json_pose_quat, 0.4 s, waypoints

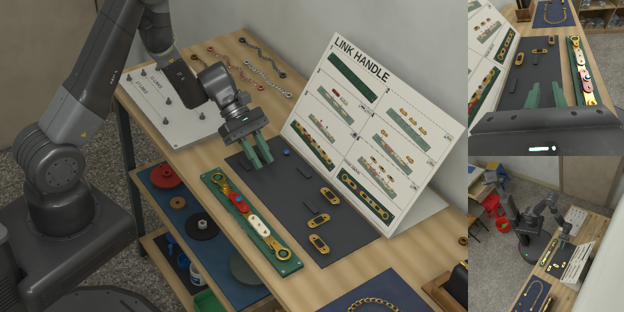R 455 -266 916, -15 -80 -58, -98 19 0, 24. Base. Camera -397 -936 1972, 54 48 -69, 67 -74 0
{"arm": {"position": [0.455, -0.266, 0.916], "rotation": [0.351, 0.567, -0.686, 0.291], "gripper": 0.024}, "base": [0.000, 0.000, 0.000]}

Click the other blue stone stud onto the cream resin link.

{"arm": {"position": [0.558, -0.252, 0.905], "rotation": [0.339, 0.595, -0.661, 0.307]}}
